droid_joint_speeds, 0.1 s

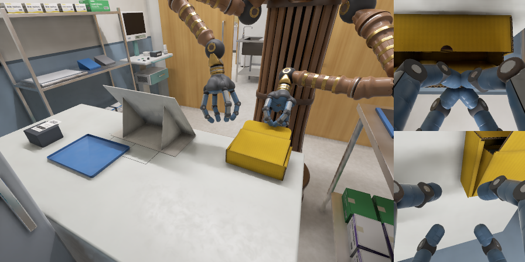R joints 47 111 -124 125 60 -31 49, 636 -162 162, 35 28 -89, 62 64 45, 70, tips 0 -45 179, 45 0 179, 0 44 179, -45 0 179. L joints 34 62 -126 136 -10 -107 58, 539 33 120, 85 0 -53, -37 71 -60, 6, tips 0 14 170, 11 3 169, -1 -12 169, -12 -2 169. Torso joints 372. Base. Camera 1330 117 549, -74 -43 -52, -48 87 -4

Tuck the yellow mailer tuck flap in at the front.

[-0.14, 0.12, -0.09, -0.34, 1.45, 0.28, -1.21, 0.64, 0.000, 0.000, 0.000, 0.000, 0.000, 0.000, 0.000, 0.000, 0.000, 0.000, 0.000, 0.000, 0.00, -0.01, -0.03, -0.01, -0.02, 0.00, 0.02, 1.00, 0.000, 0.000, 0.000, 0.000, 0.000, 0.000, 0.000, 0.000, 0.000, 0.000, 0.000, 0.000, -0.005, 0.000, 0.000, 0.00]
